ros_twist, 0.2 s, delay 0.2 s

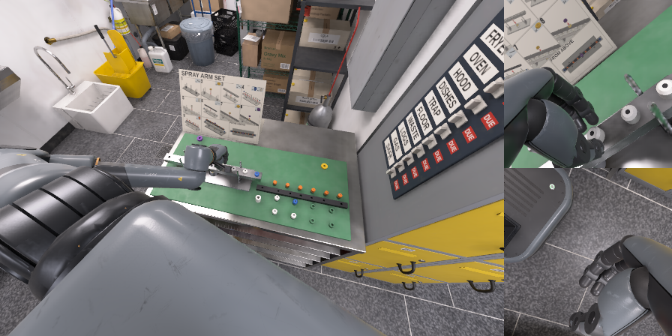R 13 -338 702, -78 0 -62, 62 1 -78, 32, tips 17 23 124, 26 71 125, 6 71 124, -15 71 121. L 411 358 987, 1 3 -100, -96 -30 -1, 17, tips 17 -29 123, 25 -63 125, 6 -63 124, -14 -43 57. Base. Head 31 57. Camera 110 36 1619, 46 27 -84, 51 -86 0

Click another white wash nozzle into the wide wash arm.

right_twist: {linear: {x: 0.000, y: 0.000, z: 0.000}, angular: {x: 0.00, y: 0.00, z: 0.00}}
right_gripper: {position: 0.031}
right_thumb: {thumb_x: 0.000, thumb_y: 0.000, thumb_z: 0.000}
right_index: {index_x: 0.000, index_y: 0.000, index_z: 0.000}
right_middle: {middle_x: 0.000, middle_y: 0.000, middle_z: 0.000}
right_ring: {ring_x: 0.000, ring_y: 0.000, ring_z: 0.000}
left_twist: {linear: {x: 0.003, y: 0.003, z: 0.002}, angular: {x: 0.00, y: 0.00, z: 0.00}}
left_gripper: {position: 0.014}
left_thumb: {thumb_x: -0.001, thumb_y: -0.022, thumb_z: 0.000}
left_index: {index_x: -0.001, index_y: 0.027, index_z: 0.000}
left_middle: {middle_x: 0.000, middle_y: 0.014, middle_z: 0.005}
left_ring: {ring_x: 0.000, ring_y: 0.011, ring_z: 0.028}
cmd_vel: {linear: {x: 0.000, y: 0.000}, angular: {z: 0.00}}
head: {pan: 0.00, tilt: 0.00}
